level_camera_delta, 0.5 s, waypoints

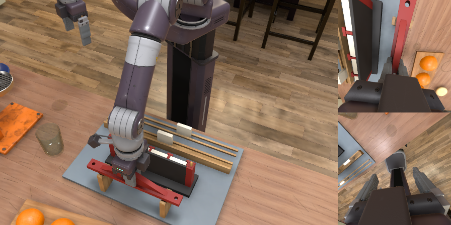R -285 634 922, 0 100 0, -66 0 76, 94. L -84 772 472, 0 100 0, -41 0 -91, 17. Base. Camera 892, 1 74 67, 100 -1 0

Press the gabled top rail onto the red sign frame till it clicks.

R500500500 L522456548500500500483 B500500500
